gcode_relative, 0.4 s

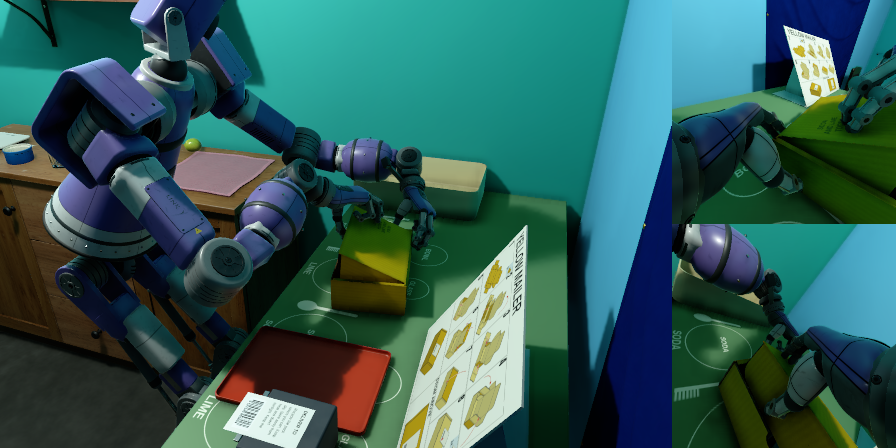R 449 120 872, 24 19 -95, 71 63 31, 71, tips 15 4 125, 23 91 126, 6 89 125, -10 40 66. L 545 186 812, -30 -58 -76, -80 58 -13, 71, tips 15 -4 125, 24 -90 125, 7 -90 125, -10 -40 66. Base. Camera 679 -955 1461, -23 85 -47, 97 25 -2

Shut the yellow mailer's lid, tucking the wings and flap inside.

T1 G91 G1 X-5.7 Y0.9 Z0.3 A-5.7 B7.6 C-1.5 S54.3
T1 M100 (thumb) -0.1 0.6 -1.2
T1 M100 (index) 0.4 -1.6 -0.3
T2 G91 G1 X5.6 Y3.6 Z1.3 A0.0 B0.0 C0.5 S70.4
